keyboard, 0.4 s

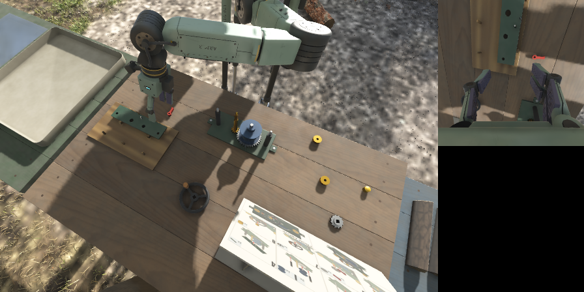R -204 545 385, -18 98 -12, 33 17 93, 78. Base. Camera 1496, -2 91 41, 100 2 0

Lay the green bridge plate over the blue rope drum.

> a90 f37 w15 i6 e6 l9
